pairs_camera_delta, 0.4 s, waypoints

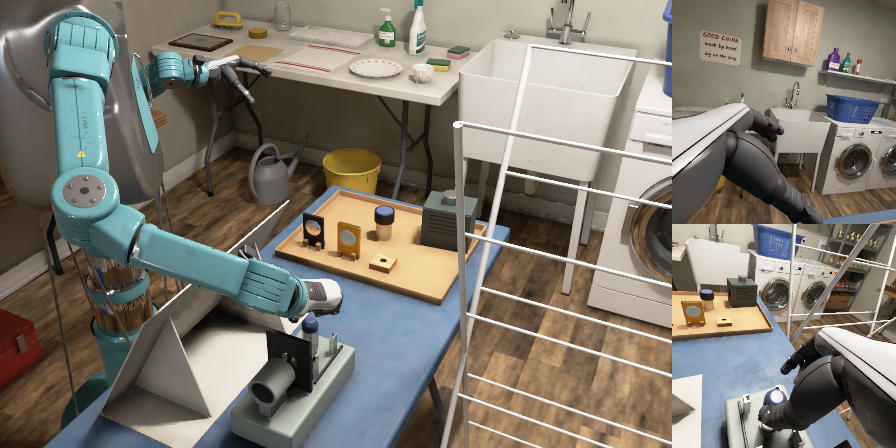R -41 156 1172, -14 50 85, 94 -19 27, 32, tips 15 15 124, 15 79 125, 6 44 74. L -192 -345 1669, 84 51 20, -30 73 -62, 96, tips 15 12 123, 21 -106 124, 4 -106 125. Base. Camera 909, 0 -85 -52

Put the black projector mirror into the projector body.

R: position x=+22 y=-51 z=+22 rotation rx=-4.7 ry=-11.3 rz=-10.2 grip=+16 thumb thumb_x=+0 thumb_y=-11 thumb_z=+0 index index_x=+0 index_y=+11 index_z=+0 middle middle_x=+0 middle_y=+0 middle_z=+0 | L: position x=+0 y=+0 z=+0 | base forward=+0 left=+0 turn_left=+0.0
